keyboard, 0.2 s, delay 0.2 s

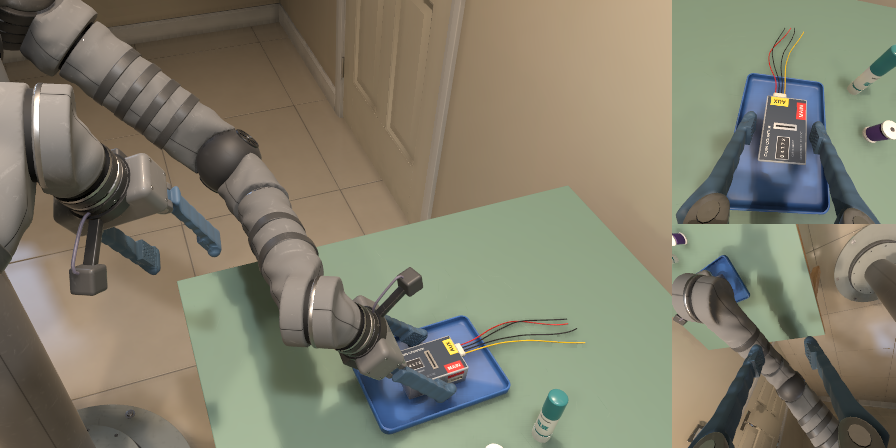R -172 535 510, 27 90 35, -94 32 -9, 61. L 142 776 519, 64 74 21, 31 0 -95, 80. Camera 807, 1 69 72, 100 -1 0

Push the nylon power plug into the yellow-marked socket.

L> a7 r16 s2 z5
